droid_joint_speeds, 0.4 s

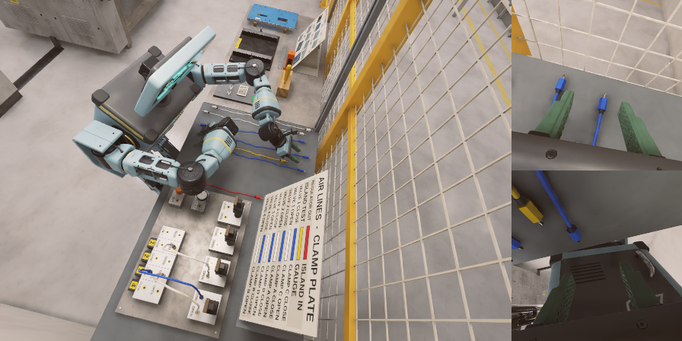R joints 125 -1 -97 98 140 -88 82, 240 56 87, -71 -17 -68, 22 -98 1, 57. L joints 133 30 -112 91 47 -67 -88, 712 204 97, 76 21 -62, 26 -96 0, 57. Torso joints 354. Base. Camera 713 -548 1062, -13 51 -85, 90 42 11

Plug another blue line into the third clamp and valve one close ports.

[-0.25, -0.15, -0.10, -0.23, 0.05, -0.04, -0.10, 0.48, -0.22, -0.21, -0.05, -0.45, -0.20, 0.30, -0.02, 0.49, -0.001, 0.000, 0.000, 0.000]
